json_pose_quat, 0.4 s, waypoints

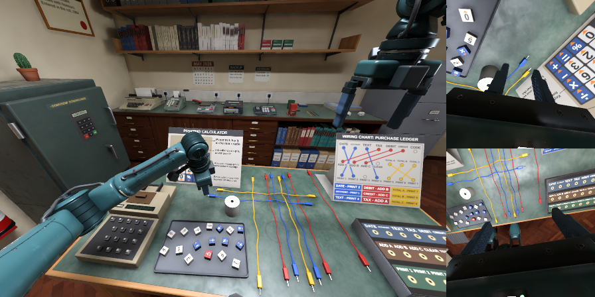R 463 -295 1197, 0 0 -100, 0 -100 0, 110. L 519 105 916, 25 -2 -97, 89 39 22, 43. Base. Camera 119 6 1317, 86 6 -51, 7 -100 0
{"right": {"position": [0.463, -0.295, 1.197], "rotation": [0.001, -1.000, 0.001, 0.000], "gripper": 0.110}, "left": {"position": [0.519, 0.105, 0.916], "rotation": [0.111, 0.547, 0.827, 0.062], "gripper": 0.043}, "base": [0.000, 0.000, 0.000]}

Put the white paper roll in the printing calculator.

{"right": {"position": [0.462, -0.295, 1.197]}, "left": {"position": [0.509, 0.051, 0.892], "rotation": [0.196, 0.626, 0.740, -0.148], "gripper": 0.076}}
